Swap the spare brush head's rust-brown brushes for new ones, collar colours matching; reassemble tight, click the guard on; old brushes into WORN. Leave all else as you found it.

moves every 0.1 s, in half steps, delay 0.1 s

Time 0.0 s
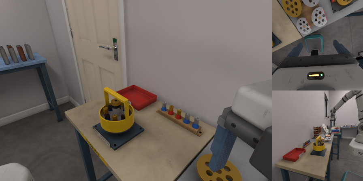C528 R532547271500600500537500407110e448448263

hold
B504500506
B513500521
B525501542
R503502505 B533501561
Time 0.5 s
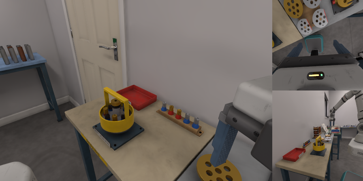C528 R534547274500600500539500408110e450448264

B536502572
B532502571
R499500501 B523503557
hold
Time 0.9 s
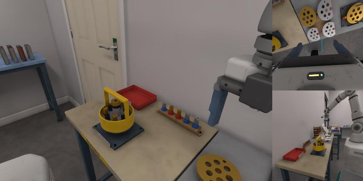C528 R543547297500600500551500414110e461448274

R497498497
R496498493
hold
R503502500
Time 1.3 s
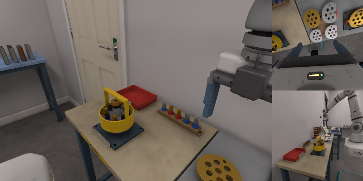C528 R543547301500600500554500416110e463448277

hold
hold
hold
hold
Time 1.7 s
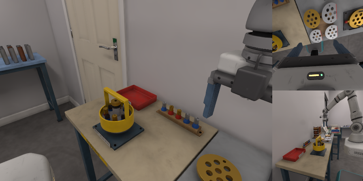C528 R543547301500600500554500416110e463448277

hold
R484496516500506500460 B500500500
R468494534500512500460
R448496559500522500460
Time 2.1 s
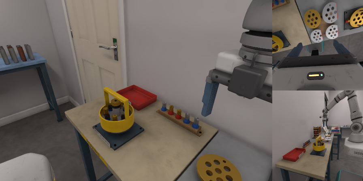C528 R542547303500600500552500415110e463448277

R432500575500532500460
R423506585502542499460
R421510589502550499460
R421514589501554502465
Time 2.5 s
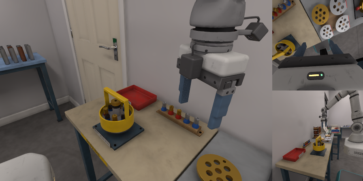C528 R528547318501600500531499405077e456447278

R421514589501558502500
R421516589501560502500
R419518588503560500500
R419522588501560502500
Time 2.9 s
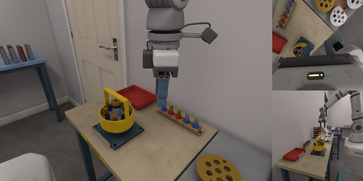C528 R512550336500600499491499400046e452446281

R422526588501560502500
R424530590501558502500
R422532588503554500500
R424536587503548500500
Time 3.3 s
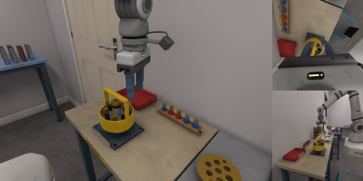C528 R496556353500600499452499412046e451447287

R426542583501542502500
R435552575501534502500
R447558562501526502500
R466552541501514502500
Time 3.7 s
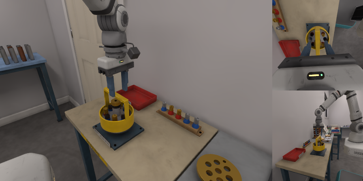C528 R482565369500600499430500429046e452450299

R484542521501506502500
R494524508
hold
hold
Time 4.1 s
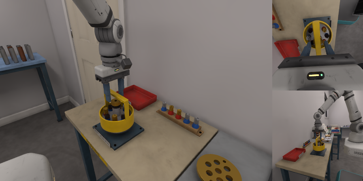C528 R479572373500600500427500432046e453453307

hold
hold
R503496495
R505492491500502500460
R505492491500502500460
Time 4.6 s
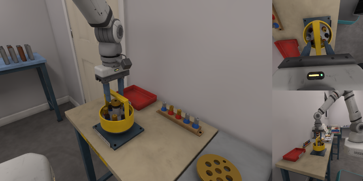C528 R479572373500600500427500432046e453453306

R502496496500502500460
R500500500500500500460
hold
hold
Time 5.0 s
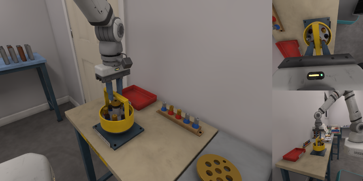C528 R479571372500600500426500433023e453452305

hold
hold
R500498500
R500486500
R500472500
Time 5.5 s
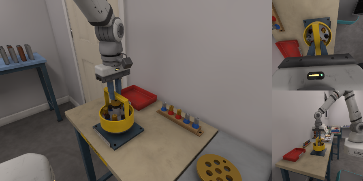C528 R479571372500600500426500433017e453453305

R500456500
R500450497
R499440498
R498422501
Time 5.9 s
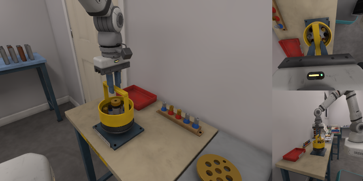C528 R479563372500600500426500433017e451451302

R491410508502502499500
R480416519500506500500
R458432540500514500500
R439452558500522500500
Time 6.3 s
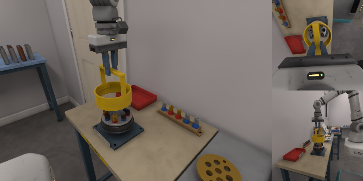C528 R477546374500600500424500435017e448449295

R427482571500530500500
R422506575500534500500
R424534574500534500500
R430552569501530502500
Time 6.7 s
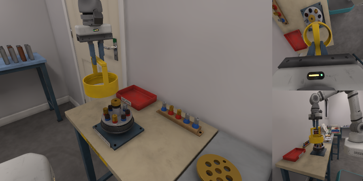C528 R462544388501600500412500452017e445450302

R441574557501522502500
R455590546501516502500
R472604529
R486608514500504500500
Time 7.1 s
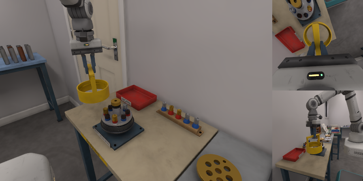C528 R451559399500600500406500466017e443456316

R495602504
R498588501
R500564500
R502542499
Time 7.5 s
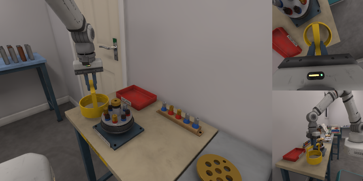C528 R450579400500600500406500466017e443463326

R502518499
hold
hold
R499502498500500500529
hold
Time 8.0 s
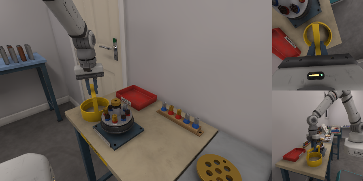C528 R450583400500600500406500466017e444464329

hold
hold
hold
hold
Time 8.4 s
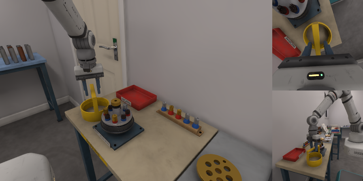C528 R450583400500600500406500466041e444464329

R500496500
R503478497500502500500
R511456491500504500500
R529436473500510500497
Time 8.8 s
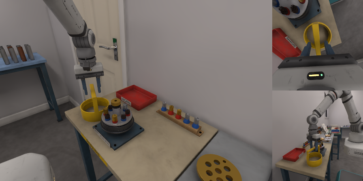C528 R450580400500600500406500467046e444464328

R547430453500518500500
R566440435500530500500
R575456425500540500500
R584476420500544500500
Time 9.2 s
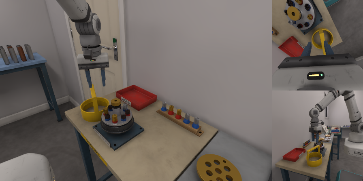C528 R460568390500600500402500482043e446457316

R584490420499544498500
R575508427499536498500
R559522443499526498500
R536540465500514500500
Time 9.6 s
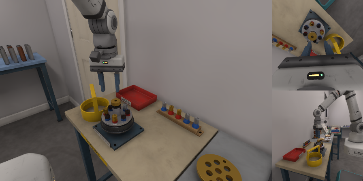C528 R476567375500600501400500510043e450452305

R517550486
R503550497
R500540500
R500522500
